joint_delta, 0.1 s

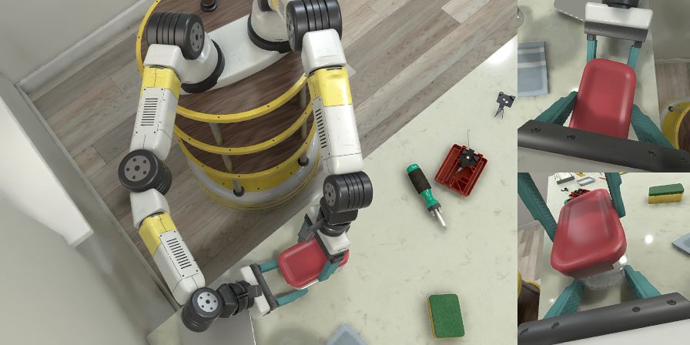R joints 40 87 88 46 -41 86 95, 760 -168 21, 0 82 -57, 100 0 0, 72. L joints -19 51 -5 60 14 60 98, 754 -110 96, 12 -34 -93, -99 2 -14, 91. Camera 991 -247 1257, -38 9 -92, 44 89 -9

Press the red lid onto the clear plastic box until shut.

R499501500498500500499495 L503507502517505473495490
